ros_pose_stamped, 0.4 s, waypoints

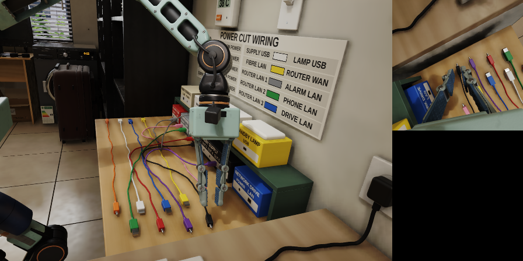R 528 -238 806, -7 -32 -95, -98 21 0, 20. Camera 307 -653 1129, 36 86 -36, 93 -36 8
pose: {position: {x: 0.5283, y: -0.2377, z: 0.8064}, orientation: {x: 0.621, y: -0.766, z: 0.102, w: 0.129}}
gripper: {position: 0.0200}

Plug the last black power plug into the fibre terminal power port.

pose: {position: {x: 0.5279, y: -0.2376, z: 0.7692}, orientation: {x: 0.612, y: -0.773, z: 0.103, w: 0.128}}
